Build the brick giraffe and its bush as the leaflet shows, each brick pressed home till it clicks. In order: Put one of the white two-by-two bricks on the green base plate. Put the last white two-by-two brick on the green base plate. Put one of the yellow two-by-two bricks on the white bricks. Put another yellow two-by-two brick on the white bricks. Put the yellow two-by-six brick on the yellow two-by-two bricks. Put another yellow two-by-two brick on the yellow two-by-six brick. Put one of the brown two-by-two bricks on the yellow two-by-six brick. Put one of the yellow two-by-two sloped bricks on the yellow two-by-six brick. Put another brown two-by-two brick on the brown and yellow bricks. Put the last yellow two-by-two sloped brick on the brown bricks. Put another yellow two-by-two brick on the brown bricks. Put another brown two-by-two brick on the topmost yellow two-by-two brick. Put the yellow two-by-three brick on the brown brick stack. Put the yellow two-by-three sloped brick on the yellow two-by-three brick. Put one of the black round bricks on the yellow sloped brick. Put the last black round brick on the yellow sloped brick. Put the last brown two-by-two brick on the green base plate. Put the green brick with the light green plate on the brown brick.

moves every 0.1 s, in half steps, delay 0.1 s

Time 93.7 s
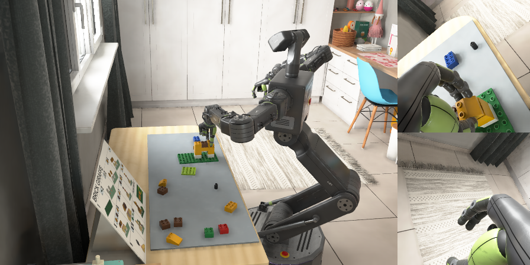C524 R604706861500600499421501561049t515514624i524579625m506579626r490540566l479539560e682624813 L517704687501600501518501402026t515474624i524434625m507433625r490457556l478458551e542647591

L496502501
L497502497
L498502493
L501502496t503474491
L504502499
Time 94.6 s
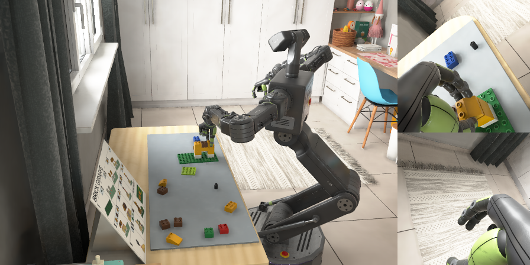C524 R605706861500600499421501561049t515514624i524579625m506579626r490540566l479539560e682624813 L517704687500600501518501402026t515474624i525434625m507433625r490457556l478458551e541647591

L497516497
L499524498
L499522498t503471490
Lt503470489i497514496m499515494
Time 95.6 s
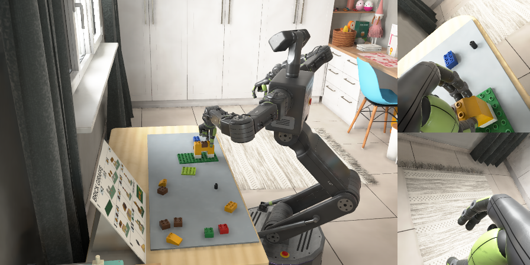C524 R605706861500600499421501561049t515514624i524579625m506579626r490540566l479539560e682624813 L516705687500600501518501402028t515476624i524433625m507433625r490457556l478458551e541647592

L495498496t500501500i500499500m501500500
L499484498t500502500i500498500m500498500
L497468495500498500500t500508500i500491500m500491500r500501502l500501501
L486460477500494500500m499489500r500500504l500502504
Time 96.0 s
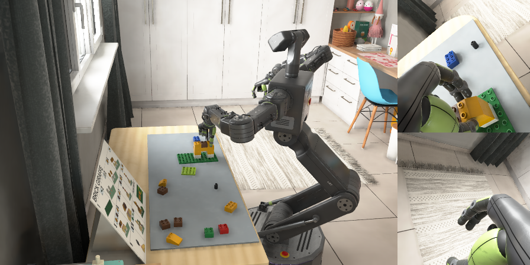C524 R604706861500600499421501561049t515514624i524579625m506579626r490540566l479539560e682624813 L516702686500600501519501402035t515479624i524429625m507429625r490457556l478459551e542647591

L469458455500488500500i500492500m499492500r500501504l500501503
L455466434500482500500r500503504l501501505
L445476419500478500500r500503504l501501504
L441484412500476500500r500500503l501501504
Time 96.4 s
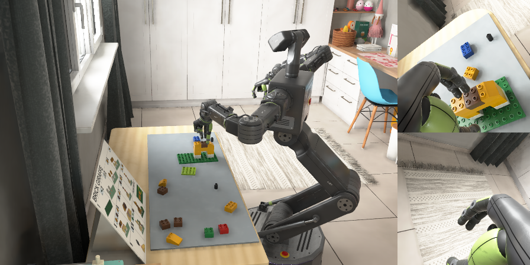C524 R604706861500600499421501561049t515514624i524579625m506579626r490540566l479539560e682624813 L507695673500600501531501405049t515485624i524422625m506421625r490460562l479461557e552646585

L441490412498476499500r500499504l500500502e545506482
Re502504499 L441496412498476499500r500500502l500500502e536510485
L443500412498476499500r500500502e532510491
L442506414500476500500r500501501
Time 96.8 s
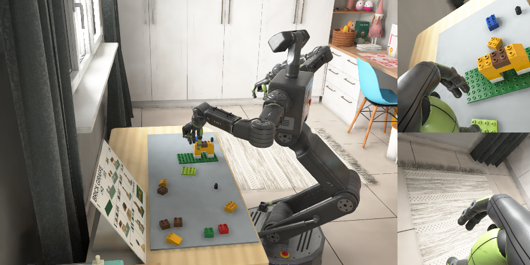C524 R604705861500600499421501561049t515514624i524579625m506579626r490540566l479539560e683624813 L495693653500600501548501412049t515485624i524422625m506421625r490460565l478461559e561648582

L441512412498476499500r500500501
L441516412498476499500
L442518414499476502500
L444522415498476501500
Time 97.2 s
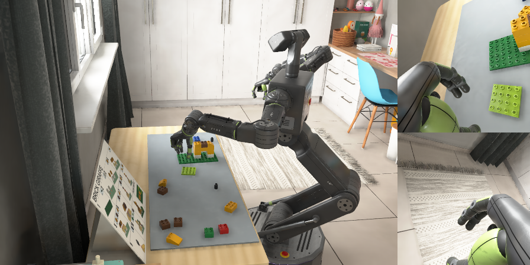C524 R604706861500600499421501561049t515514624i524579625m506579626r490540566l479539560e683624813 L483696634500600501563501422049t515485624i524422625m506421625r490460566l478461560e563648581

L444528415498476499500
L445534419498476499500
L446540421498476501500
L449548426499478502500
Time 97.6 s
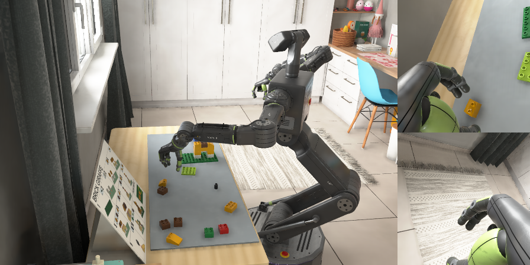C524 R604706861500600499421501561049t515514624i524579625m506579626r490540566l479539560e683624813 L471704616500600500576500435049t515485624i524421625m506421625r490460566l478461560e559647582

L455556433499482502500
L470552454498490501500
L484542476
L492524491
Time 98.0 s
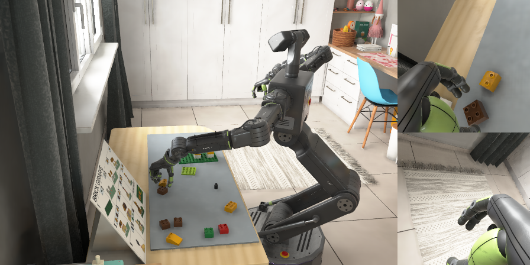C524 R604706861500600499421501561049t515514624i524579625m506579626r490540566l479539560e683624813 L464715605500600500581500442049t515485624i524421625m506421625r490460566l478461560e554647585

hold
L499500502500500500500
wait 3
L500498500
L499508502
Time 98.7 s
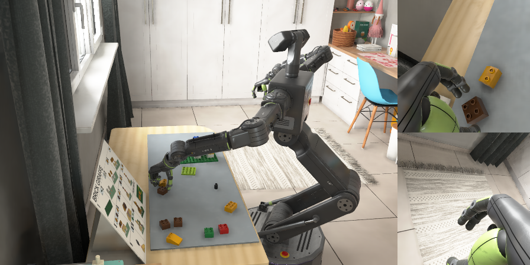C524 R604706861500600499421501561049t515514624i524579625m506579626r490540566l479539560e683624813 L464716605500600500581500441049t515485624i524421625m506421625r490460566l478461560e553647585

L501524502
L501528502t500488500i500512500m500512500
L499516502
Lt500489500i500512500m500512500
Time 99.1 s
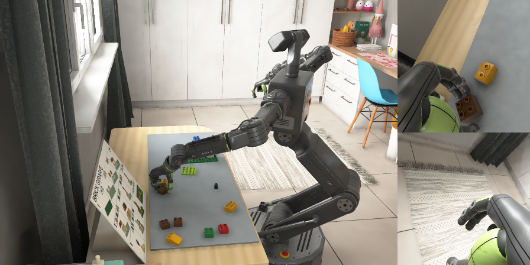C524 R604706861500600499421501561049t515514624i524579625m506579626r490540566l479539560e683624813 L464720605500600500581500441032t515477624i524430625m506430625r490460566l478461560e552648585

Lt500496500i500504500m500505500
L499490502t501496499m500503499
L499478502t502481494i498508497m500508496r500500498l501500498
L501464504t503468488i498515495m499515493r500500497l501500497
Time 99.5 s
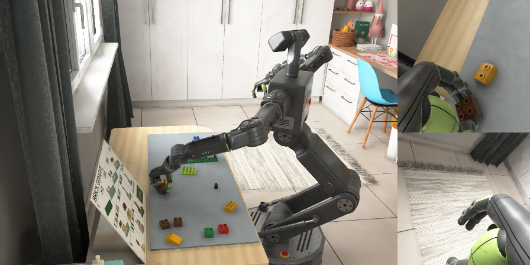C524 R604706861500600499421501561049t515514624i524579625m506579626r490540566l479539560e683624813 L464719605500600500581500441028t515476624i524433625m506433626r490460566l478461560e552648585

L503452511t503465486i498517494m499516492
L503458511t503465486i498519494m499518492r500500497l501500497
L502480507r500500497
L499496502m500518493l501500498
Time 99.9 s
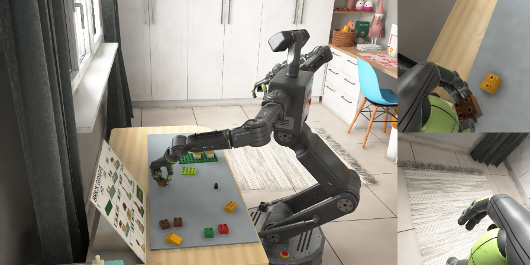C524 R604706861500600499421501561049t515514624i524579625m506579626r490540566l479539560e683624813 L465711607500600500581500441025t515474624i524434625m506433625r490460562l479461556e555647584

Lt504466486i497518494m500517493r500500497l500500498
Lt504468488i497516495m499516494l500500498
Lt503471489i498515495m499515494r500499497l500500498
Lt503473491i498514496m499514495l500499498
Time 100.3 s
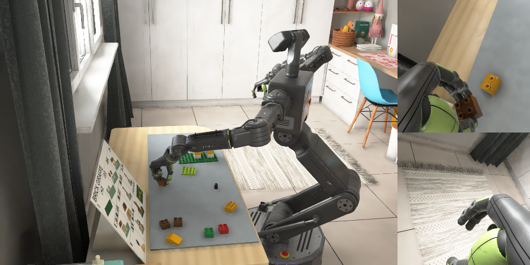C524 R604706861500600499421501561049t515514624i524579625m506579626r490540566l479539560e683624813 L465711607500600500581500441026t515474624i523433625m506433625r490460559l479461553e555647584

L501498502t503474491m500513495r500499498
Lt503475492i498513496
Lt502476492i499513496r499499499l500499499
Lt502477493m499512496
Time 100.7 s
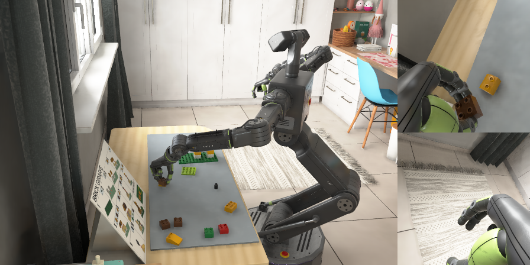C524 R604706861500600499421501561049t515514624i524579625m506579626r490540566l479539560e683624813 L465711607500600500581500441026t515474624i524433625m507433625r490459557l479460552e556647584

L498500501r499499499l500499499
L499496504t502474491m499513495r500499499l500499499
L506482516500504500500
L514466531500510500500
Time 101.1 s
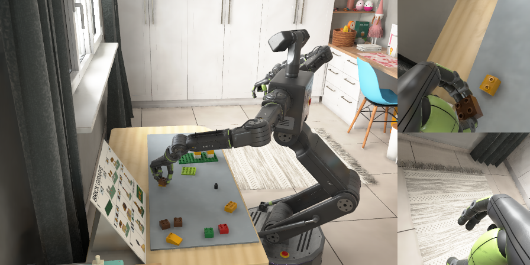C524 R604706861500600499421501561049t515514624i524579625m506579626r490540566l479539560e683624813 L466709608500600500580500440026t515474624i524434625m506433625r490458556l478458551e556647584

L524454553500518500500t503472490i498515495m499514494r500499500
Re500498500 L534448575501524498500t503471490m499515494e512506495
L539448587501528498500
L540454591501528498500
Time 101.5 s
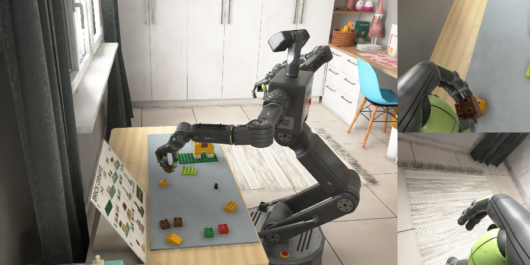C524 R604706861500600499421501561049t515514624i524579625m506579626r490540566l479539560e682624813 L473699623500600500569500428026t515474624i524434625m505434625r490457556l478458551e559648583

L541462594501528498500
L541466594501528498500
L543470594501528498500
L543474596502528499500
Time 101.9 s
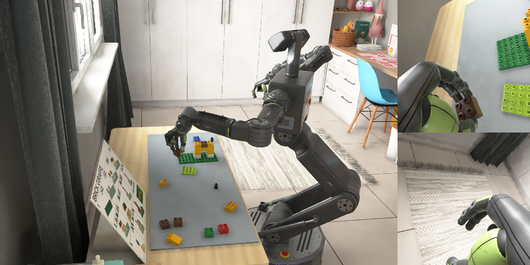C524 R604706861500600499421501561049t515514624i524579625m506579626r490540566l479539560e682624813 L482691643500600500553500415026t515474624i524434625m505434625r490457556l478458551e556647584

L544480598502528499500
L544488598501530498500t503472491i498514496m500514495
L544494597501528498500
L544502597501528498500
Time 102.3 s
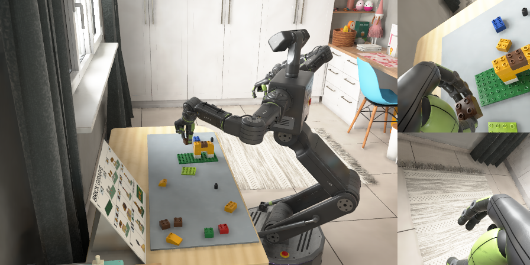C524 R604706861500600499421501561049t515514624i524579625m506579626r490540566l479539560e682624813 L492688665501600500533499406026t515474624i524434625m506434625r490457556l478458551e548645587

L543518594502526499500
Re500500500 L540530585502524499500t503474491i498513496m500513494e453492532
L527536558501514498500t502475492m500512495
L514536531t502476492i498512496
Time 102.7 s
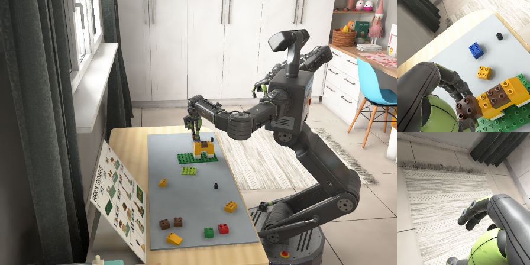C524 R604706861500600499421501561049t515514624i524579625m506579626r490540566l479539560e682624813 L500694682502600499517499401026t515475624i524434625m506434625r490457556l478458551e538644594

L507524512
L501508502502500501500
hold
Lt503474491i498513496m499513495
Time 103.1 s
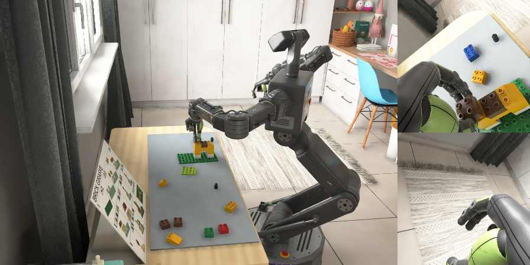C524 R604706861500600499421501561049t515514624i524579625m506579626r490540566l479539560e682624813 L501697684502600500517500401026t515475624i524434625m506434625r490457556l478458551e537645594

hold
hold
L497500497
hold
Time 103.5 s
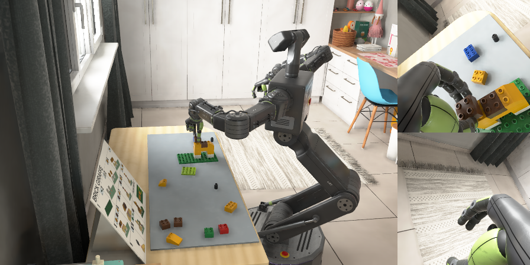C524 R604706861500600499421501561049t515514624i524579625m506579626r490540566l479539560e682624813 L501697684502600500517500401026t515474624i523434625m506434625r490457556l478458551e538645594

hold
L498498499
hold
Lt502473491
L500502500500502500500
L501508498501504502500
L501510498501504504500
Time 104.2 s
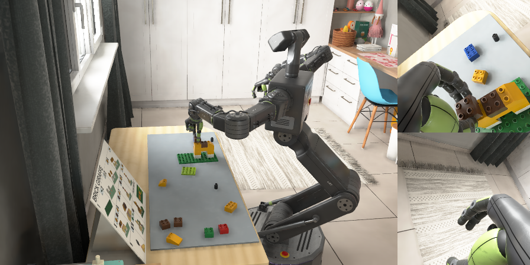C524 R604706861500600499421501561049t515514624i524579625m506579626r490540566l479539560e682624813 L501697684501600500516500401026t515474624i523434625m506434625r490457556l478458551e538645594

L501508498
hold
L499502498
L501502498
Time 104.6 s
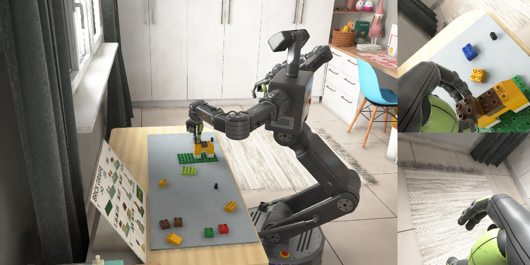C524 R604706861500600499421501561049t515514624i524579625m506579626r490540566l479539560e682624813 L501699684500600500515500401026t515474624i523434625m506434625r490457556l478458551e538645594

L501502502
L499502504
L493502502
L492500498
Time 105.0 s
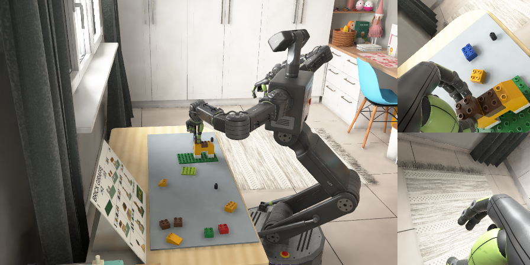C524 R604706861500600499421501561049t515514624i524579625m506579626r490540566l479539560e682624813 L501699684500600500515500401026t515474624i523434625m506434625r490457556l478458551e538645594

L497502495
L502502494
L502502499
L500508500
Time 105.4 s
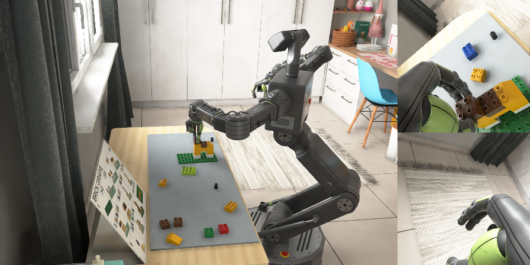C524 R604706861500600499421501561049t515514624i524579625m506579626r490540566l479539560e682624813 L501699683500600500515500401026t515474624i523434625m506434625r490457556l478458551e538645594

L499520502
L500522500
L500518500
Lt502471490i499513496m500513495
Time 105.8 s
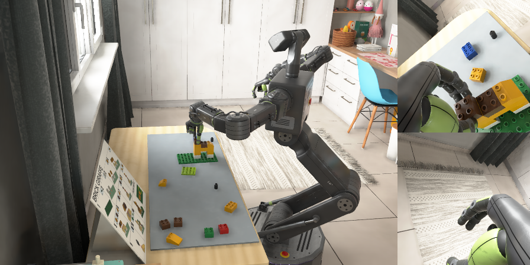C524 R605706861500600499421501561049t515514624i524579625m506579626r490540566l479539560e682624813 L501700684499600501515501401026t514475624i523434625m506434625r490457556l478458551e538646594

Lt503470489i499514496m500514494
Lt503469489
L499512498t501484496i499507499m500507498
L497504497t499500500i499500500m499500500
L495500496t500502500i499498500m499498500
L495500496t500504500i500496500m500496500
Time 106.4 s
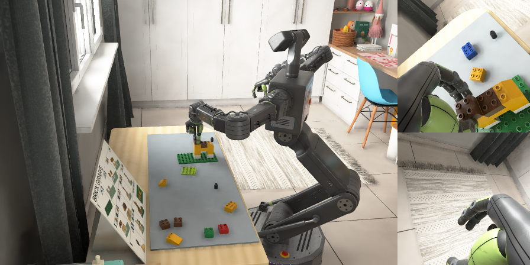C524 R605706861500600499421501561049t515514624i524579625m506579626r490540566l479539560e682624813 L501700683500600500515500401029t515477624i523433625m506433625r490457556l478458551e538646594

L497490497t500501500i500499500m500499500
L501476498t500502500i500498500m500498500
L486464492500494500500t500507500i500492500m500491500r500502503l500502504
L460458480500486500500i500491500r500503504l500501503
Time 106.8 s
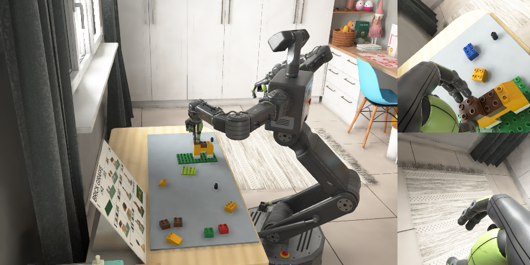C524 R604706861500600499421501561049t515514624i524579625m506579626r490540566l479539560e682624813 L499695682500600500517500401036t515480624i523429625m506429625r490457557l478459551e538645594

L457466477500466500500r500502506l501502506
L475484486500442500500r500501503l501501503
L493496496500426500500r500500502l500500502
L500498500500418500500r500500502l500500502
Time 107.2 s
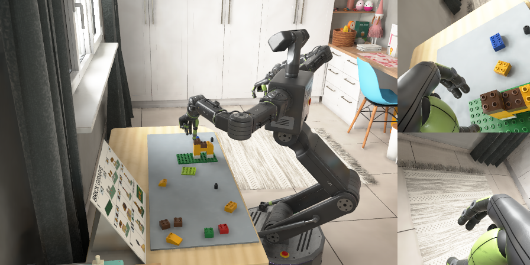C524 R604706861500600499421501561049t515514624i524579625m506579626r490540566l479539560e682624813 L494691679500600500553500415048t515485624i523422625m506422625r490460562l478461556e541645592

L499498502500416500500
L499500502500414500500r500500502
L498500501498408499500r500500502l500500502e453486538
L498500501498404499500r500500502
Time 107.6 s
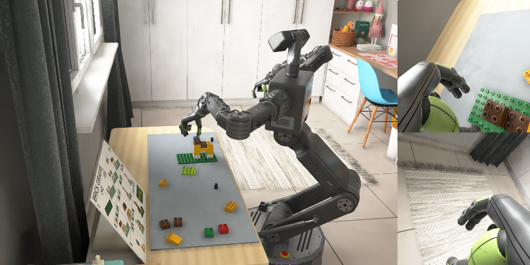C524 R604706861500600499421501561049t515514624i524579625m506579626r490540566l479539560e682624813 L494691679501600501594500465049t515485624i523422625m506422625r490460564l478461558e536643596

L498498501498400501500r500500502l501500501
L498500499498396501500e423482586
L498500499498394499500e428478595
L488498490498402499500e448464585
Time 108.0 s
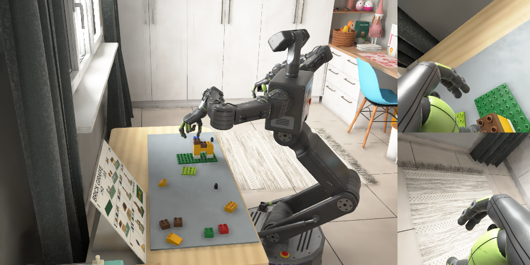C524 R604706861500600499421501561049t515514624i524579625m506579626r490540566l479539560e682624813 L494691679500600502592500539049t515485624i523422625m506422625r490460566l479461559e521640612

L456492464496428499500e482462534
L426486439498452499500e507474496
L419494420498462499500
L426504413498464499500
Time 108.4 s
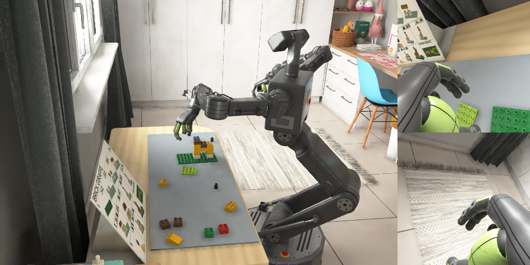C524 R604706861500600499421501561049t515514624i524579625m506579626r490540566l479539560e683624813 L481689668500600500567500574049t515485624i523422625m506422625r490460566l479461559e520635614

L434514412500464500500
L443522410500464500500
L451530404499464502500e515512477
L461538401498464501500e515514477
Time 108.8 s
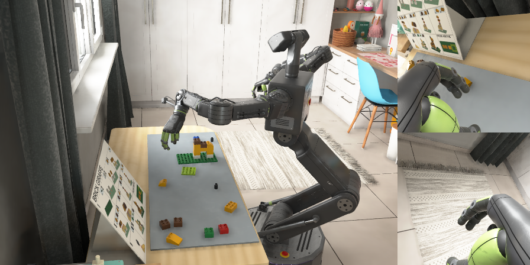C524 R604706861500600499421501561049t515514624i524579625m506579626r490540566l479539560e683624813 L468694648500600501544499590049t515485624i523422625m506422625r490460566l479461559e523638609

L471544402499464502500e511518483
L482552407500464500500e511518484
L493562412500464500500
L497566424498470501500
